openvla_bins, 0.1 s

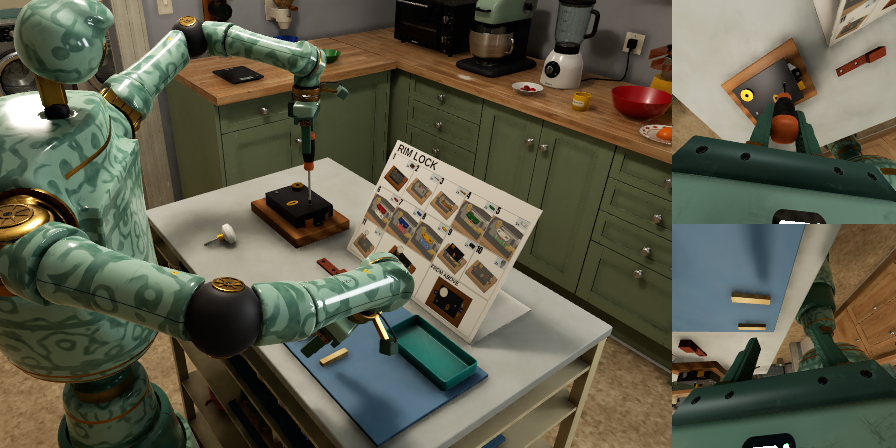R -28 202 1015, -50 54 68, -51 45 -73, 70. L -70 -195 1405, -1 86 51, -13 50 -85, 28. Base. Camera 797, 0 -86 -52

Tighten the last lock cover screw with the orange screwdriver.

128 128 128 128 128 128 163 129 128 128 127 165 150 0 128 128 128
